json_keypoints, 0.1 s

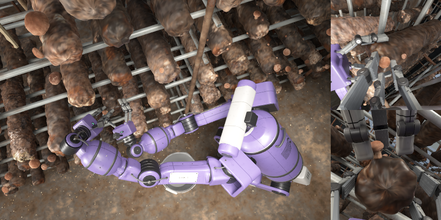R 789 130 931, 74 -60 30, -67 -65 35, 98. L 791 186 982, 1 -79 -61, 83 -33 44, 20. Camera 396 403 2047, 13 -30 -94, -91 -41 1
{"right": {"points": [699.6, 201.9, 894.9, 828.1, 168.3, 910.1, 749.1, 91.3, 951.4]}, "left": {"points": [789.9, 281.1, 1056.1, 807.6, 179.7, 991.2, 774.7, 192.9, 973.7]}}

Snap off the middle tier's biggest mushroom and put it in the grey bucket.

{"right": {"points": [700.0, 201.9, 894.6, 816.8, 156.9, 915.6, 761.6, 102.9, 944.9]}, "left": {"points": [790.4, 278.4, 1055.9, 803.2, 178.9, 988.3, 777.9, 189.4, 974.9]}}
